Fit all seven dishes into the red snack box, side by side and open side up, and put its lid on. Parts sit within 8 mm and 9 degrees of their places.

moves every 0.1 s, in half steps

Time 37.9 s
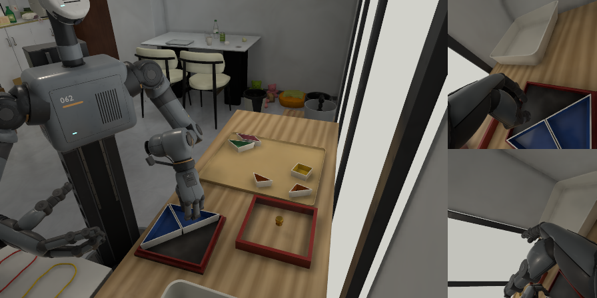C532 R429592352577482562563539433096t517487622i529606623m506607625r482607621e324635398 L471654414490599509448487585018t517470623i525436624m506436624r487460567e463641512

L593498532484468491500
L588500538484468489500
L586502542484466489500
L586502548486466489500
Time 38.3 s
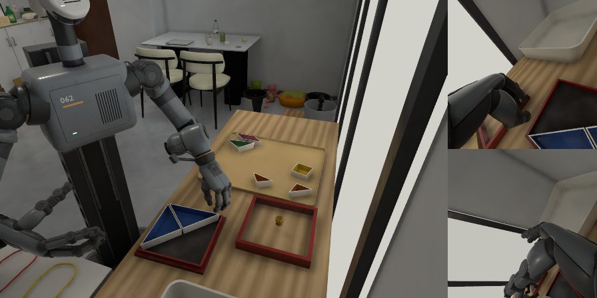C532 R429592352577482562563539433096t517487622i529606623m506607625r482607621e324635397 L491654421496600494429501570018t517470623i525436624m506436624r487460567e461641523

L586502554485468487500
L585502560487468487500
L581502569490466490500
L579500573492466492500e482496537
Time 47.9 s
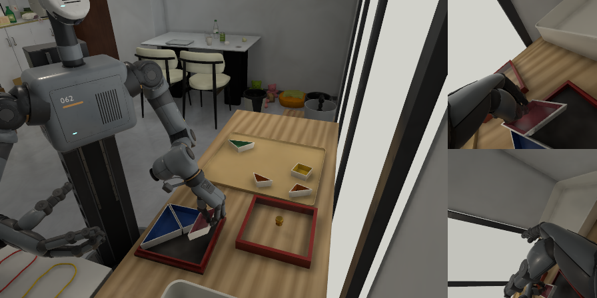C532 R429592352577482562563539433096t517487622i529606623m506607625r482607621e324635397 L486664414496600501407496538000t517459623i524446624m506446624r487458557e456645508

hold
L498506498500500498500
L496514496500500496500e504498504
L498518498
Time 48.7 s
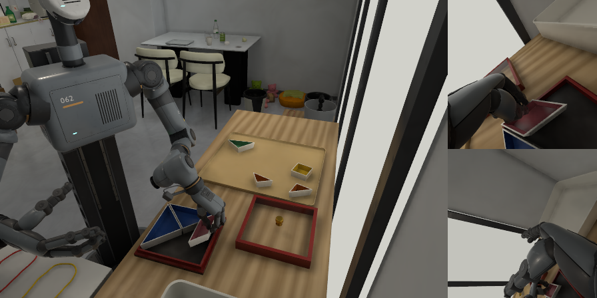C532 R429592352577482562563539433096t517487622i529606623m506607625r482607621e324635397 L486672413498600501407497538000t517459623i524446624m506446624r487458557e455645510

L511522512500500496500
L511516512498500494500
L506510510496500494500
L504504506498500496500
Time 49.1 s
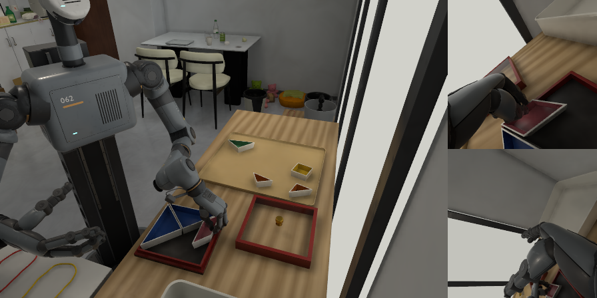C532 R429592352577482562563539433096t517487622i529606623m506607625r482607621e324635397 L488675416501600499407501538000t517459623i524446624m506446624r487458557e455645514

hold
L500500500
hold
Lt505472486i499517493m500513493r500499499
Lt502490497i500506498m500505498r500499500
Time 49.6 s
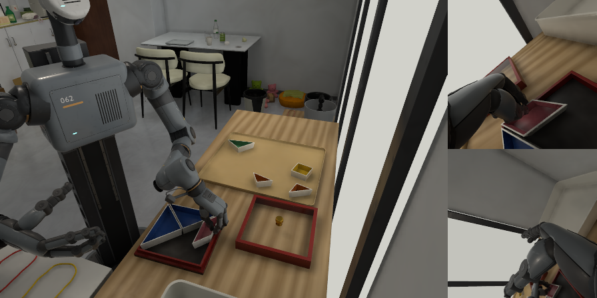C532 R429592352577482562563539433096t517487622i529606623m506607625r482607621e324635397 L488675416502600499407502538000t517459623i524445625m506446624r486457557e455645514

Lt500501500i500499500m500499500r500501500
Lt500501500r500501501
Lt500501499i500498499m500498499
Lt500501499i500498499m500498499
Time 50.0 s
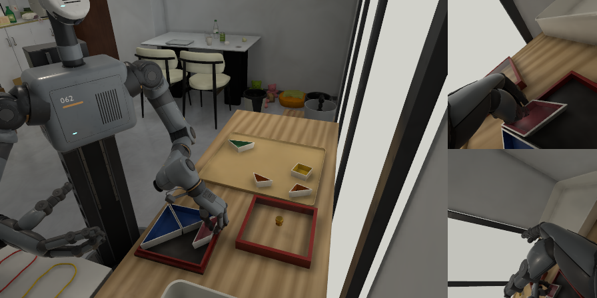C532 R429592352577482562563539433096t517487622i529606623m506607625r482607621e324635397 L488675416502600499407502538002t517462623i524443624m506444624r487458557e455645514

Lt500505500i501494500m500494500r500500501
Lt500510500i501492500m500492500r500501505
Lt500508501i501495501m500494501r500502506
Lr500501506
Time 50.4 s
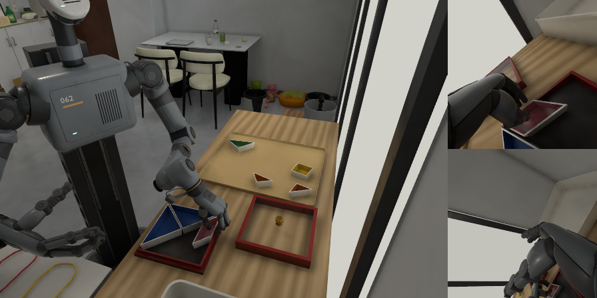C532 R429592352577482562563539433096t517487622i529606623m506607625r482607621e324635397 L488675416502600499407502538017t517470623i525436625m506437624r487460563e455645514

L500496500t500501500r500500504
L500480500r500500503
L502458502500502498500
L512432505500506498500
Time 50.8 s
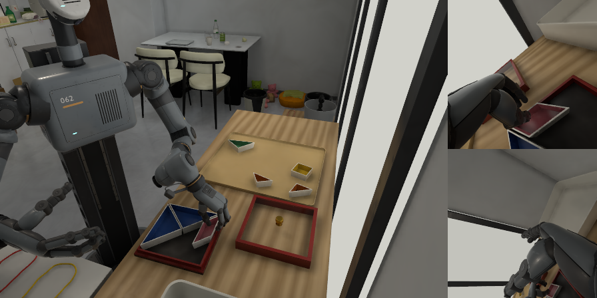C532 R429592352577482562563539433096t517487622i529606623m506607625r482607621e324635397 L489669416502600499408503539017t517470623i525436625m506436625r487460566e456645513

L526418511498510498500r500500501e530486503
L547428524492520494500
L562450535488526489500
L562474545485528485500
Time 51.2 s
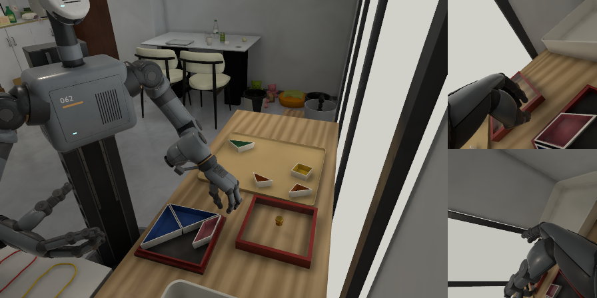C532 R429592352577482562563539433096t517487622i529606623m506607625r482607621e324635397 L500655421508599492415511552017t517470623i525436625m506436625r487460567e462641520

L558488550487530481500
L556496556491532480500e508462602
L557500564497532484500e510450598
L555502572503532488500e514438591
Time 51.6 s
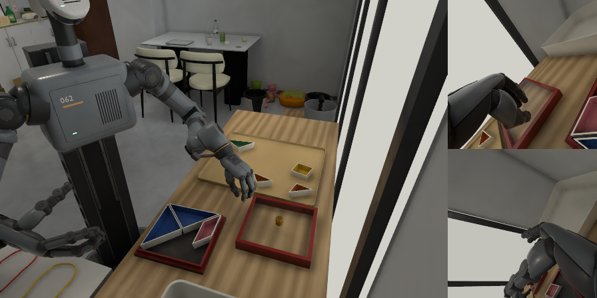C532 R429592352577482562563539433096t517487622i529606623m506607625r482607621e324635397 L512655434517597485432523570017t517470623i525436625m506436625r487460567e464633541

L553500576508534492500
L549500578510536492500
L545500580512536493500
L539502578514534499500
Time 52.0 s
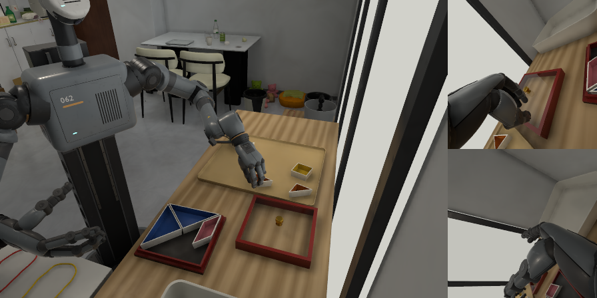C532 R429592352577482562563539433096t517487622i529606623m506607625r482607621e324635397 L523655451518598488455519587017t517470623i525436625m506436625r487460567e468615559

L537506574516532505500
L533514567516530511500
L531522563515530517500
L531536561513530519500
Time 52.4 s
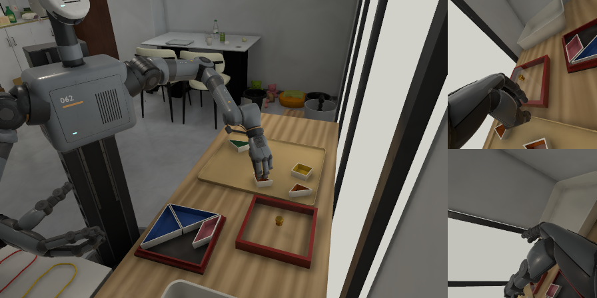C532 R429592352577482562563539433096t517487622i529606623m506607625r482607621e324635397 L531659467508600497475505597017t517470623i525436625m506436625r487460567e475591565

L530546557509528518500
L524546545505522512500
L513538531502516506500
L505522516
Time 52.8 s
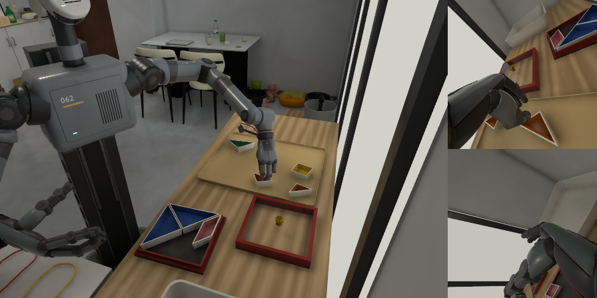C532 R429592352577483562563539433096t517487622i529606623m506607625r482607621e324635397 L535668476500600500489500599017t517470623i525436625m506436625r487460567e478591562

L500506504
hold
hold
L500504504
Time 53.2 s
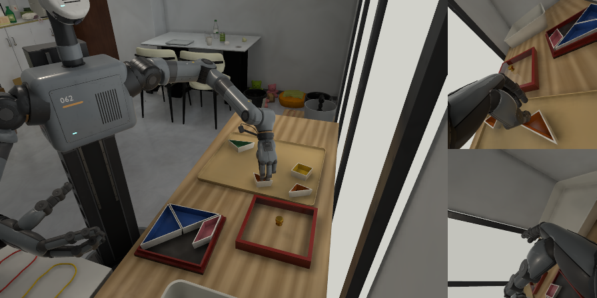C532 R429592352577482562563539433096t517487622i529606623m506607625r482607621e324635397 L535668476500600500489500599017t517470623i525436625m506436625r487460567e478592562

L502508508
L502512510502500498500
L502518508t500498500i500501500m500501500
L500528504t500497499i500503499m500502499r500500499
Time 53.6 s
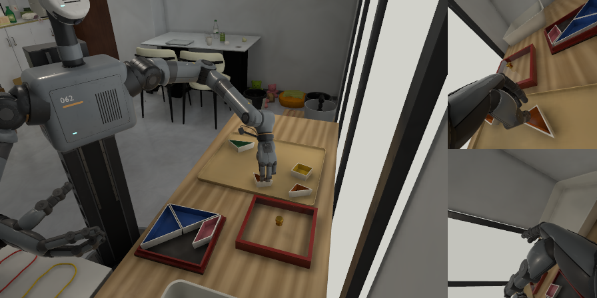C532 R429592352577482562563539433096t517487622i529606623m506607625r482607621e324635397 L536671478501600501489499599016t517470623i525437625m506437625r487460567e477593562

L500534500t500499500m500502500r500500499
L500530500t500496500i499506500m500505500r500499500
L500522500t500498501i500504501r500500501
L500512500t500497500i500504500m500505500
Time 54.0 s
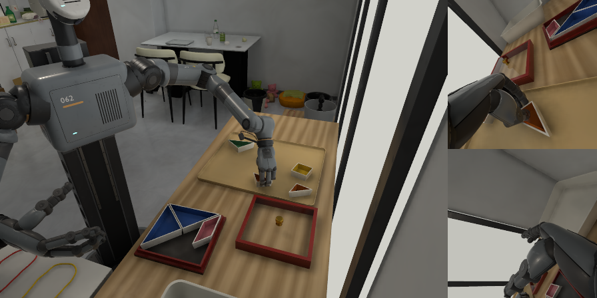C532 R429592352577482562563539433096t517487622i529606623m506607625r482607621e324635397 L536677478501600501489499599008t517466624i524442625m506442624r487460567e477597561

Lt500496500i499506499m500505500
Lt500495500i499506499m500505500
Lm500505500
Lt500499500i500501500m500502500
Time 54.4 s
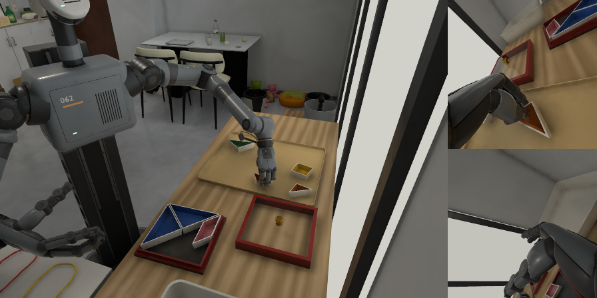C532 R429592352577482562563539433096t517487622i529606623m506607625r482607621e324635397 L536677478501600501489499599001t517464624i524447625m506446625r487460567e477597561

Lt502485494i499507497m500506496r500500498
L498494500t504471486i499514493m500512492r500500497
L500486500t506462479i498519490m500517489
L500472500t506465480r500500497
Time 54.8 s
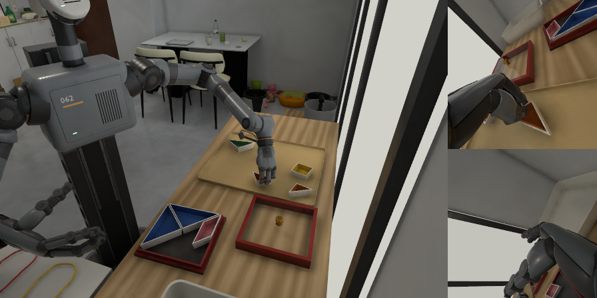C532 R429592352577482562563539433096t517487622i529606623m506607625r482607621e324635397 L536675478501600501489499599000t517460623i524447624m506448623r487460564e477596561

L500460502t506465480i498520490m500517490r500500497e500468510
L500452502r500500497e502460510
L498452500r500500497e500468508
L500470498e498482506
